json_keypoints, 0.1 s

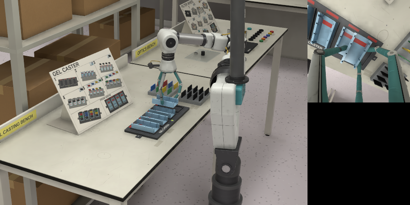R 356 -380 969, 0 1 -100, -20 -98 -1, 64, tips 0 -47 199, 28 18 198, -29 19 199. Base. Camera -172 1802 1953, 24 -88 -41, -96 -27 1
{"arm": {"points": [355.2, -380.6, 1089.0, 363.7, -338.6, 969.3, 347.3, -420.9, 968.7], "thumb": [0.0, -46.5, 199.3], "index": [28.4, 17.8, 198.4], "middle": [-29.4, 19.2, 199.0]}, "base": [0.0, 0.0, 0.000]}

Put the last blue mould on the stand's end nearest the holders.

{"arm": {"points": [343.6, -416.1, 1073.5, 350.1, -381.9, 953.6, 336.7, -449.6, 953.4], "thumb": [0.0, -23.0, 195.4], "index": [26.3, 3.3, 196.4], "middle": [-24.9, 2.5, 196.5]}, "base": [0.0, -0.2, 0.000]}
